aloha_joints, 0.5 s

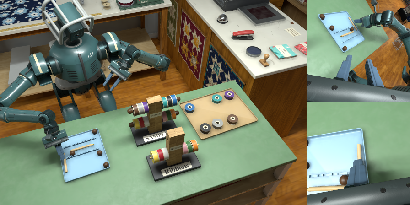R joints 78 60 -74 112 -122 76 55, 542 -267 51, 58 -1 -81, -2 -100 -1, 0. L joints 75 43 -38 119 -76 79 28, 388 60 244, 16 -77 -62, -79 -48 39, 32. Torso joints 240. Base. Camera 1407 -222 1219, -61 32 -73, 47 88 -1
[1.317, 0.753, -0.669, 2.084, -1.326, 1.383, 0.492, 0.29, 1.360, 1.039, -1.295, 1.957, -2.127, 1.318, 0.959, 0.00, 0.240, 0.000, 0.000, 0.000]

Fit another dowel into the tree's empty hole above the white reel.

[1.317, 0.753, -0.669, 2.084, -1.326, 1.383, 0.492, 0.29, 1.334, 0.974, -1.317, 1.927, -2.215, 1.380, 1.112, 0.00, 0.240, 0.000, 0.000, 0.000]
